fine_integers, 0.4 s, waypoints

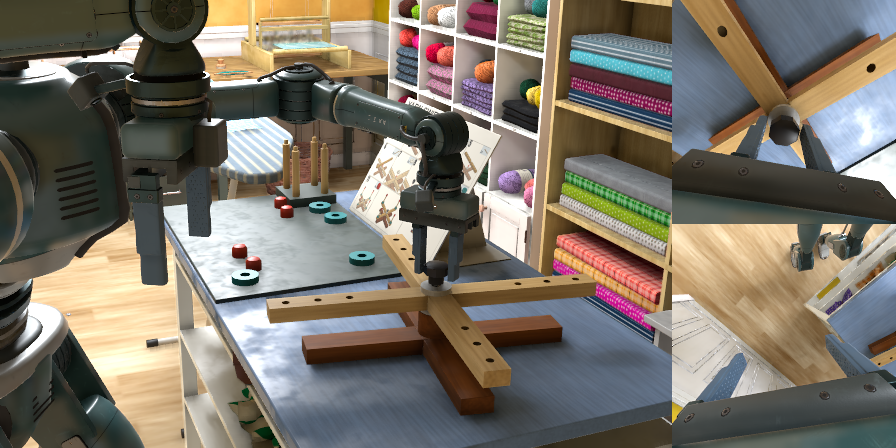R 353 -326 360, 0 0 -100, 0 100 0, 110. L 558 228 132, 0 0 -100, -91 42 0, 46. Base. Camera 614 -1028 634, -16 93 -33, 99 17 0
35324,-32560,35990,-4,31413,8,11000,55778,22751,13182,16915,-26466,87,4627,0,0,0

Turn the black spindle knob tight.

35316,-32559,35994,-4,31413,10,11000,55783,22771,13160,26256,-17152,34,4627,-6,5,0
